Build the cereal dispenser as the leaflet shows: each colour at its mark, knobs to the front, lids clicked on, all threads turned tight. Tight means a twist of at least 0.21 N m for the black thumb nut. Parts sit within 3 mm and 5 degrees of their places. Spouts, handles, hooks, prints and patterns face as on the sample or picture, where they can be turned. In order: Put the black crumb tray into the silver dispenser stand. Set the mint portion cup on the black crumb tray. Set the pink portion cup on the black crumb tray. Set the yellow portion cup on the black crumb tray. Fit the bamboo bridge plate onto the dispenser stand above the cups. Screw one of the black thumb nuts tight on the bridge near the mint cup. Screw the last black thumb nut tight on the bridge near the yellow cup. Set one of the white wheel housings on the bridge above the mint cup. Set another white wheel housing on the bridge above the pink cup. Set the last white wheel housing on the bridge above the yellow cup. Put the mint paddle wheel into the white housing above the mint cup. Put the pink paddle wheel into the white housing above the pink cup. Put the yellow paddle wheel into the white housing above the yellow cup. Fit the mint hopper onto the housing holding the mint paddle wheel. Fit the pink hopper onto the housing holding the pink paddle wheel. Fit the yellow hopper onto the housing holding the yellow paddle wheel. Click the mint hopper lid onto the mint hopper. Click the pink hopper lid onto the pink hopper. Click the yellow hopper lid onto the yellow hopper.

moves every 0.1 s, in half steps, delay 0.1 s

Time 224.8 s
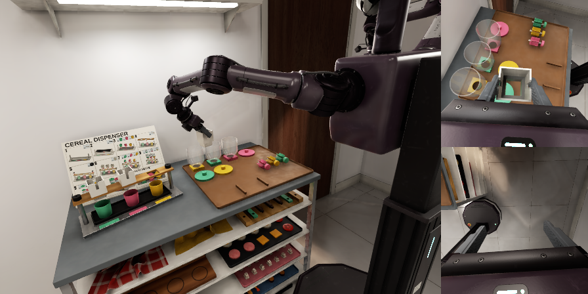C521 R691536547500600500586500552110e711464473 L475576493551576539561500421055e497506411

L493512493
L499504496
hold
hold
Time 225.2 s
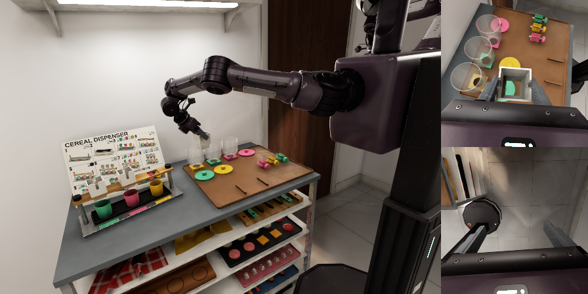C521 R691536547500600500586500552110e711464472 L473578492551577539560500420055e498506414

hold
hold
L504498499
hold
L504498499
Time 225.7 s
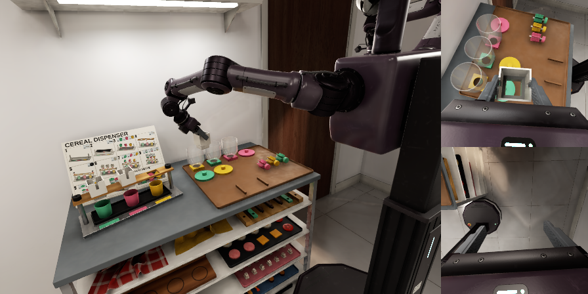C521 R691536547500600500586500552110e711464473 L473578492551577539560500420055e498506414

hold
hold
hold
B500502500
B500510500
